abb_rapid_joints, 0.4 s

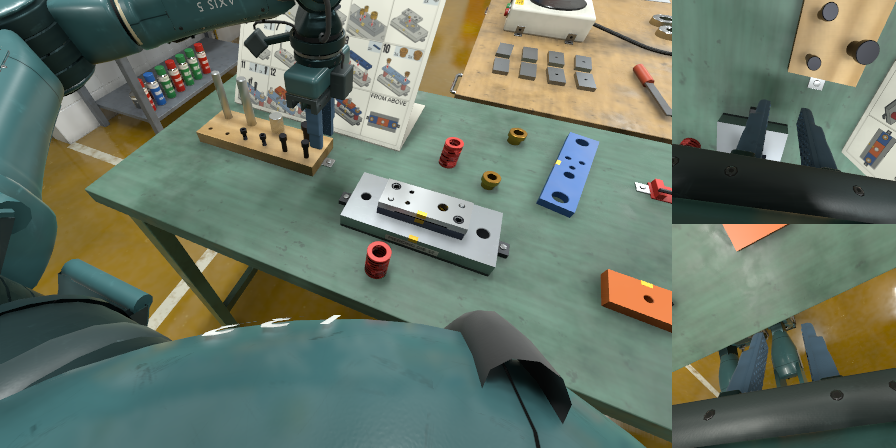R joints 101 72 -81 134 -74 102 -103, 309 -266 146, 0 0 -100, -23 -97 0, 36. L joints 94 48 -86 99 -87 96 -38, 474 224 104, 1 0 -100, 100 0 1, 29. Torso joints 337. Base. Head 24 52. Camera 98 31 407, 56 25 -79, 41 -91 0
T_ROB_R: MoveAbsJ [101.4,72.5,-81.0,133.7,-73.7,101.8,-103.3], vmax, fine, tool0;
T_ROB_R: g_MoveTo 35.7;
T_ROB_L: MoveAbsJ [93.5,47.7,-85.6,99.3,-87.0,96.4,-38.5], vmax, fine, tool0;
T_ROB_L: g_MoveTo 28.8;
Set_torso [336.7];
Set_base [0.0,0.0,0.0];
Set_head [24.0,52.1];

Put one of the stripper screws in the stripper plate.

T_ROB_R: MoveAbsJ [101.5,72.4,-81.0,133.6,-73.6,101.9,-103.3], vmax, fine, tool0;
T_ROB_L: MoveAbsJ [94.4,56.8,-87.9,92.6,-87.9,95.5,-54.6], vmax, fine, tool0;
